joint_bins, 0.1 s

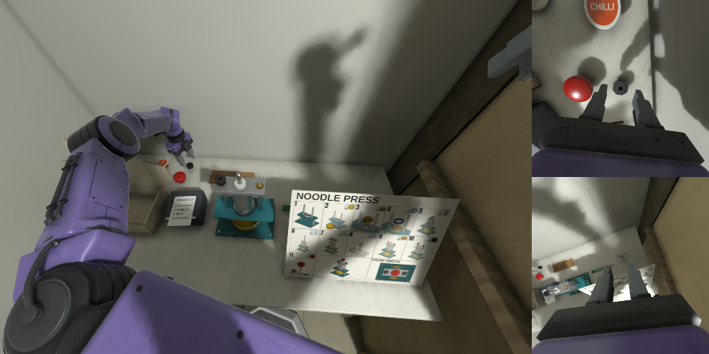R joints 156 42 66 90 83 108 3, 499 -199 575, 50 5 -86, 11 -99 0, 28. L joints 102 40 16 45 133 69 43, 569 548 53, 0 0 -100, 99 -12 0, 46. Torso joints 743. Base. Camera 121 25 692, 58 20 -79, 33 -94 0

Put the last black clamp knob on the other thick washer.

128 128 128 128 128 128 128 75 122 127 131 123 130 127 127 124 128 128 128 128
